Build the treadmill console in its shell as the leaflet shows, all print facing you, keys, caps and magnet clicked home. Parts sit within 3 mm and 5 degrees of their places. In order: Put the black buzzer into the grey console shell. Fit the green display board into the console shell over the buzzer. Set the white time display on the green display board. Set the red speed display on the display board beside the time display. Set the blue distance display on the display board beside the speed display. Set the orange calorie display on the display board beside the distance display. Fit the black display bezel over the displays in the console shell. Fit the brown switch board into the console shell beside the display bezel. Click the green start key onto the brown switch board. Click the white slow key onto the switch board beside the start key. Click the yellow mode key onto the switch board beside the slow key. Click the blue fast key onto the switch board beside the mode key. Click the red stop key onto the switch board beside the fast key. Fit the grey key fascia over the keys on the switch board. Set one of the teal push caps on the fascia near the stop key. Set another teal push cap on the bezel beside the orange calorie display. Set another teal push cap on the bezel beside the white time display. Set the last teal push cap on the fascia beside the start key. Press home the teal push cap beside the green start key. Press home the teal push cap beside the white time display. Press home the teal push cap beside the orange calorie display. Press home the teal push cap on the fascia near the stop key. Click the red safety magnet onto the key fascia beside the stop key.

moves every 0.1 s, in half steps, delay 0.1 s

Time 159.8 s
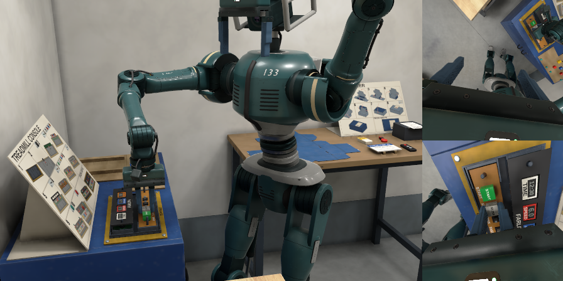C517 R452635516500600500402500481022e435558586 L519526493501600500429500570110e590495496

hold
R500502500500500500510
R500502500500500500508
hold
hold
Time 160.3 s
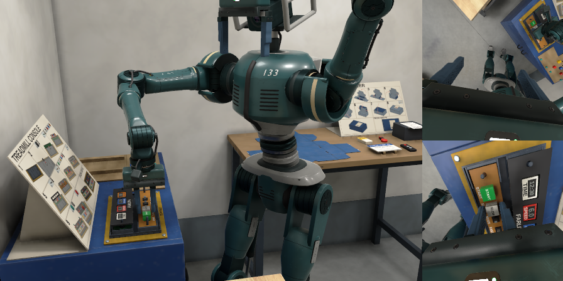C517 R452635516500600500402500481030e435558586 L519526493501600500429500570110e590495496

R499488503
R498464504
R492454521
R484466557
